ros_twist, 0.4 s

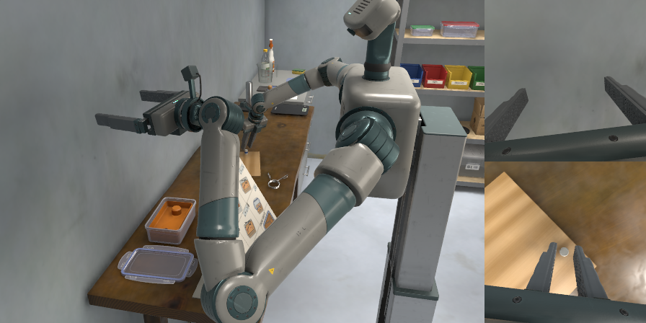R 555 -708 54, 29 -25 -92, -65 -76 0, 28. L 604 304 594, 95 -31 -8, -30 -95 9, 128. Base. Camera 142 1137 907, 21 -87 -44, -97 -22 -2

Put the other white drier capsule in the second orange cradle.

right_twist: {linear: {x: 0.001, y: -0.001, z: -0.032}, angular: {x: 0.00, y: 0.00, z: 0.00}}
right_gripper: {position: 0.028}
left_twist: {linear: {x: 0.000, y: 0.000, z: 0.000}, angular: {x: 0.00, y: 0.00, z: 0.00}}
left_gripper: {position: 0.128}
cmd_vel: {linear: {x: 0.000, y: 0.000}, angular: {z: 0.000}}
